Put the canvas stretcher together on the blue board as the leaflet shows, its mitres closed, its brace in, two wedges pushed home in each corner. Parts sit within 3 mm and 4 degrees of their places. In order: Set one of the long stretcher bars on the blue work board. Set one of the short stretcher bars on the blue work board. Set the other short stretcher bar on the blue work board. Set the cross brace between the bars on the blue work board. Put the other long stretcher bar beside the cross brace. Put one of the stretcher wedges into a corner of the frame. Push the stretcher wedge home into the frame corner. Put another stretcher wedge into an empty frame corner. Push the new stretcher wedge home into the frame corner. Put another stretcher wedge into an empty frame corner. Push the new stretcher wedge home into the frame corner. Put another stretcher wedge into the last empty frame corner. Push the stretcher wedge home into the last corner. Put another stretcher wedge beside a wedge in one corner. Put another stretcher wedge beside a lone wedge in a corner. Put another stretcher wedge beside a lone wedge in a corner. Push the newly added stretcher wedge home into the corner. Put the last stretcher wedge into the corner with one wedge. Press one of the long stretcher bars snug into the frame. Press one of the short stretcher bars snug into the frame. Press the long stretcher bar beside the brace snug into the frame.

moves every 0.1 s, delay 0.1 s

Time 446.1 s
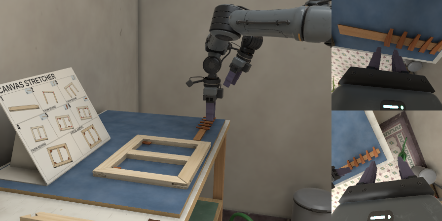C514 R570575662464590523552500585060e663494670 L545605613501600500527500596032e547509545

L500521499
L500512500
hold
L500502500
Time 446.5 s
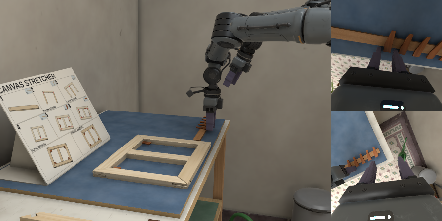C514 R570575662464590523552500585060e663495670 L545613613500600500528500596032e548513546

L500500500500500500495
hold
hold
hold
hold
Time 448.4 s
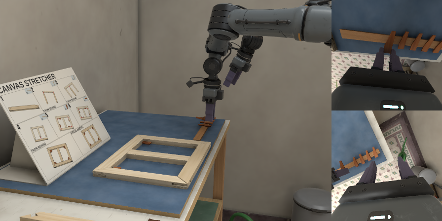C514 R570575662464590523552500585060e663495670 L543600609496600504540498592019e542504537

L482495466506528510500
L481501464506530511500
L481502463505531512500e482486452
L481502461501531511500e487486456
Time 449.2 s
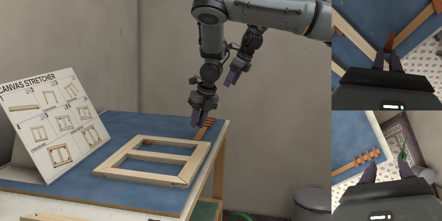C514 R570575662464590523552500585060e663495670 L526600575482596520597514521019e528495499

L483507458488531500500e497507469
L484508458488531498500e499506476
L485507460488530496500e499507479
L487507463488527494500
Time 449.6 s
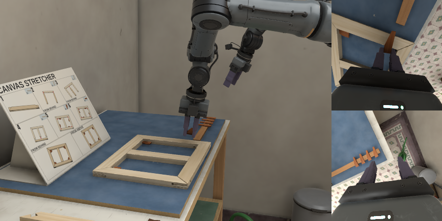C514 R570575662464590523552500585060e663495670 L520603559490599510597512478019e527497489

L488505470490523494500
L491504479494516496500
L495502488497510498500
L498501494498505499500
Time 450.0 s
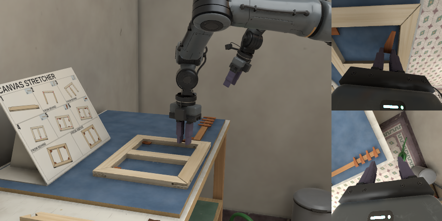C514 R570576662464590523552500585060e663495670 L515605547499600500586501448019e527498485

L500500499
hold
hold
L503508502500501500500
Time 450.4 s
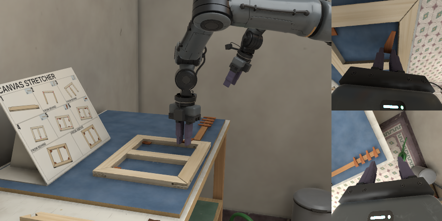C514 R570576662464590523552500585060e663495670 L515605547499600499585500447019e527497485

L506516504
L506517504500501500500
L504513503e499510502
L503510502e499511499
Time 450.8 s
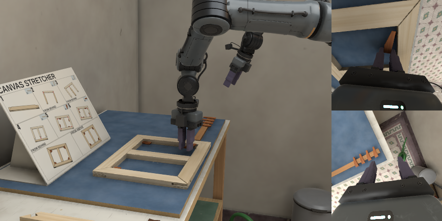C514 R570576662464590523552500585060e663495670 L517611548499600499584500446019e527500488

L502507501e499510498
L501503501
hold
hold
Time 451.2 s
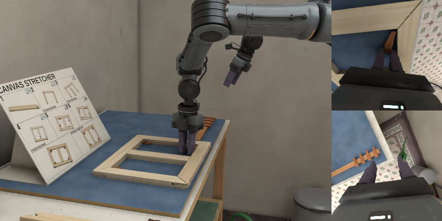C514 R570575662464590523552500585060e663494670 L518614549499600499584500446019e527504488

hold
L501500502
L501500503501501500500
L501501503
L501501501500500500500
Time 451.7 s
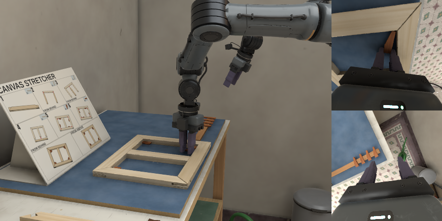C514 R570576662464590523552500585060e663495670 L518614550499600500584501445019e527504488

L500500501
L500500501
L500501501
L501501501
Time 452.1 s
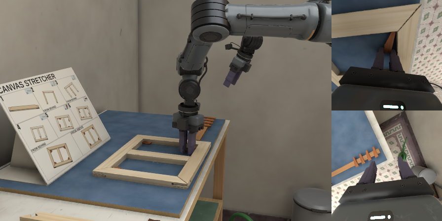C514 R570575662464590523552500585060e663495670 L518614550499600499584500445019e527504489

L501500501
L500500502
hold
L500501501
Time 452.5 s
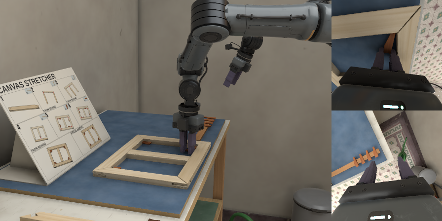C514 R570575662464590523552500585060e663495670 L518614551499600499584500445019e527505489

L501501501
hold
L501501501
hold
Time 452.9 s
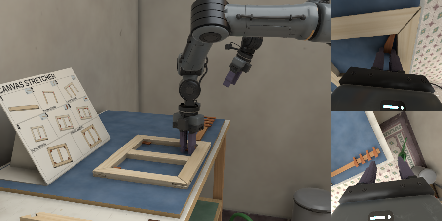C514 R570575662464590523552500585060e663495670 L519615551499600500584500445020e527505490

L501501502
L501500503
L501500503
L500500502
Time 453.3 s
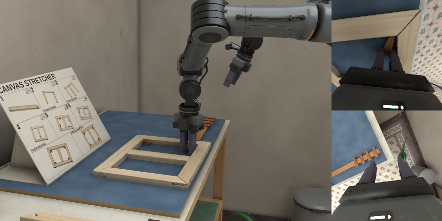C514 R570576662464590523552500585060e663495670 L519615552499600499584500445019e527505490

L500500501
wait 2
L500500500500500500510
L500500500500500500505
hold
